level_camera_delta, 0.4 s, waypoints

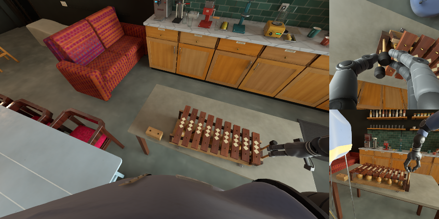R 617 701 198, 2 98 18, -99 0 12, 24, tips 0 -25 176, 15 20 178, -15 23 178. Base. Camera 927, -1 82 58, 100 1 0

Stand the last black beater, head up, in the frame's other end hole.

R500500500500500500504t500495499i500500499m500499500 B500500500
